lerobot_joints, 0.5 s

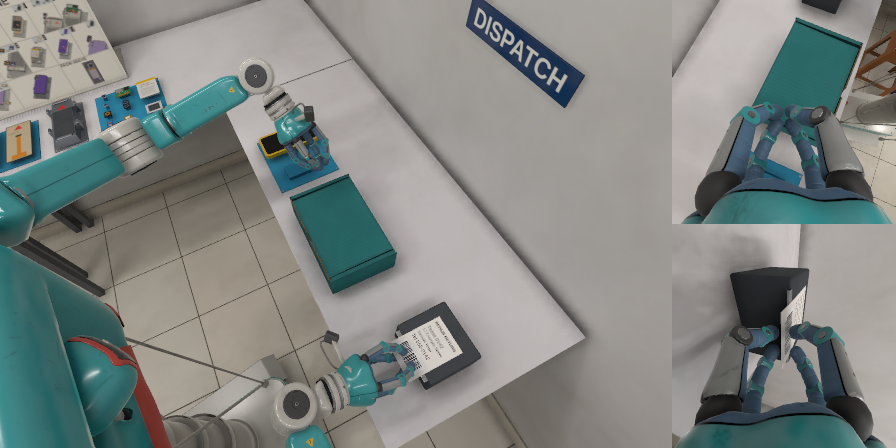R joints 36 32 -71 112 -29 -92 135, 484 -163 76, 93 -18 -32, 9 -72 68, 23, tips 0 -17 123, 17 0 124, 0 19 123, -16 0 124. L joints 50 41 -22 67 -92 83 -104, 591 249 168, 16 -66 -74, -57 -67 48, 8, tips 0 11 123, 11 0 123, 0 -11 123, -11 0 123. Torso joints 471. Base. Camera 346 -222 792, 25 44 -86, 81 -58 -6
{"right_j1.pos": 35.6, "right_j2.pos": 32.0, "right_j3.pos": -71.3, "right_j4.pos": 111.9, "right_j5.pos": -29.1, "right_j6.pos": -91.6, "right_j7.pos": 135.0, "right_grip.pos": 18, "right_thumb_x.pos": 0.0, "right_thumb_y.pos": -17.0, "right_thumb_z.pos": 123.2, "right_index_x.pos": 17.3, "right_index_y.pos": 0.0, "right_index_z.pos": 123.6, "right_middle_x.pos": 0.0, "right_middle_y.pos": 19.3, "right_middle_z.pos": 123.1, "right_ring_x.pos": -16.1, "right_ring_y.pos": 0.0, "right_ring_z.pos": 123.8, "left_j1.pos": 50.3, "left_j2.pos": 40.8, "left_j3.pos": -21.5, "left_j4.pos": 66.8, "left_j5.pos": -92.3, "left_j6.pos": 83.5, "left_j7.pos": -103.7, "left_grip.pos": 7, "left_thumb_x.pos": 0.0, "left_thumb_y.pos": 11.2, "left_thumb_z.pos": 123.5, "left_index_x.pos": 10.8, "left_index_y.pos": 0.0, "left_index_z.pos": 122.9, "left_middle_x.pos": 0.0, "left_middle_y.pos": -10.6, "left_middle_z.pos": 123.1, "left_ring_x.pos": -10.6, "left_ring_y.pos": 0.0, "left_ring_z.pos": 123.0, "t1.pos": 471.0, "forward.pos": 0.0, "left.pos": 0.0, "turn_left.pos": 0.0}

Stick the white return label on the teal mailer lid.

{"right_j1.pos": 35.6, "right_j2.pos": 32.0, "right_j3.pos": -71.3, "right_j4.pos": 111.9, "right_j5.pos": -29.1, "right_j6.pos": -91.6, "right_j7.pos": 135.0, "right_grip.pos": 4, "right_thumb_x.pos": 0.0, "right_thumb_y.pos": -7.3, "right_thumb_z.pos": 123.3, "right_index_x.pos": 7.7, "right_index_y.pos": 0.0, "right_index_z.pos": 123.3, "right_middle_x.pos": 0.0, "right_middle_y.pos": 10.3, "right_middle_z.pos": 123.2, "right_ring_x.pos": -5.2, "right_ring_y.pos": 0.0, "right_ring_z.pos": 123.3, "left_j1.pos": 50.3, "left_j2.pos": 40.8, "left_j3.pos": -21.5, "left_j4.pos": 66.8, "left_j5.pos": -92.3, "left_j6.pos": 83.5, "left_j7.pos": -103.7, "left_grip.pos": 7, "left_thumb_x.pos": 0.0, "left_thumb_y.pos": 11.1, "left_thumb_z.pos": 123.5, "left_index_x.pos": 10.7, "left_index_y.pos": 0.0, "left_index_z.pos": 123.7, "left_middle_x.pos": 0.0, "left_middle_y.pos": -10.9, "left_middle_z.pos": 123.3, "left_ring_x.pos": -10.4, "left_ring_y.pos": 0.0, "left_ring_z.pos": 123.8, "t1.pos": 471.0, "forward.pos": -0.2, "left.pos": 0.0, "turn_left.pos": 0.0}
